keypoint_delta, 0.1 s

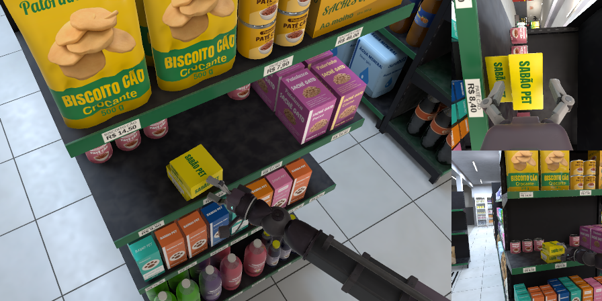R -35 941 556, -87 0 49, 0 -100 0, 70. Camera 2064, 1 81 58, 100 -1 0

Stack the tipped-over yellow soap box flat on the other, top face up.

R507500491
